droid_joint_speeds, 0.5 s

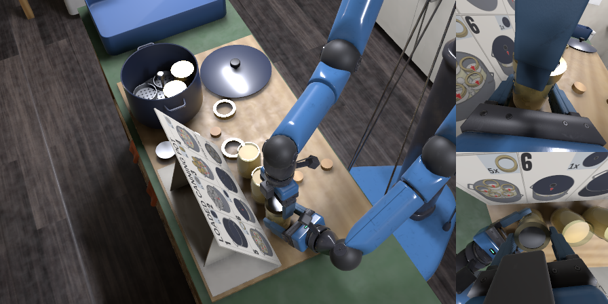R joints -30 35 61 0 -96 27, 566 61 114, 0 0 -100, 4 -100 0, 70. L joints 7 20 46 76 -75 69, 566 62 51, 25 -92 -32, -96 -26 0, 68. Torso joints 829. Base. Camera 934 607 1288, -23 -52 -82, -87 49 -6

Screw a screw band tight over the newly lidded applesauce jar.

[0.00, 0.00, 0.00, 0.00, 0.01, 1.97, 0.36, 0.00, 0.00, 0.00, 0.00, 0.00, 0.00, 0.39, 0.000, 0.000, 0.000, 0.000]
